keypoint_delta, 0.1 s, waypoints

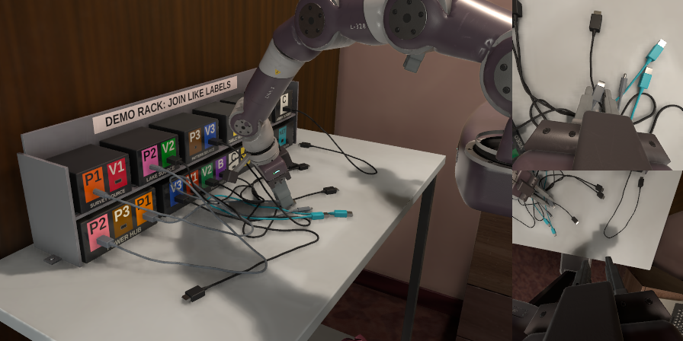R 355 198 1134, -29 96 5, 20 1 98, 29. L 64 469 996, 35 90 26, 36 12 -92, 21. Base. Camera 490, 0 38 93, 100 -1 0

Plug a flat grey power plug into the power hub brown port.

R499500500501500500501500499 L500499500492498519507503481 B500500500
